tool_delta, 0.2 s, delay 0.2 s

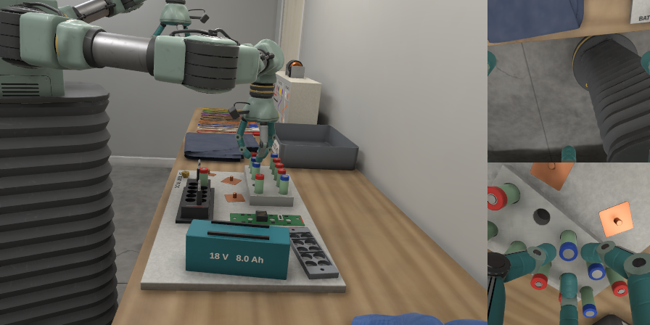R 50 270 925, 0 100 0, -23 0 97, 29, tips 0 -23 146, 20 11 146, -19 11 146. L -212 48 1218, 0 100 0, 47 0 -88, 142, tips 0 82 147, 71 -41 147, -71 -41 147. Base. Camera 379, 2 30 95, 100 -6 0

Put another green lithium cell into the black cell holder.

R500500512500500500501t500500500i500500500m500500500 L500500500500500500500 B500500500
